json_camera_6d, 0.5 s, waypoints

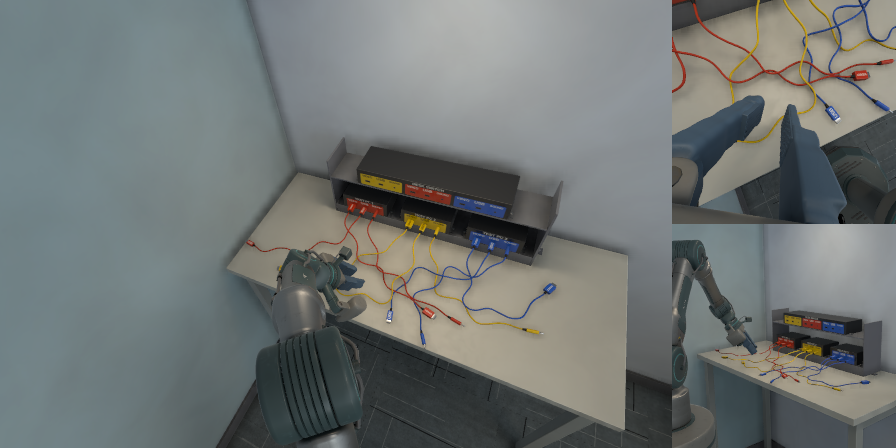R 58 158 977, 56 23 80, 44 73 -52, 26. Base. Camera 945, -13 -63 -77
{"arm": {"position": [0.058, 0.158, 0.977], "rotation": [0.699, -0.645, -0.310, 0.442, 0.730, -0.521], "gripper": 0.026}, "base": [0.000, 0.000, 0.000]}

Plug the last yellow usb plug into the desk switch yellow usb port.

{"arm": {"position": [0.050, 0.144, 0.964], "rotation": [0.404, -0.911, -0.088, 0.868, 0.412, -0.277], "gripper": 0.029}, "base": [0.000, 0.000, 0.000]}
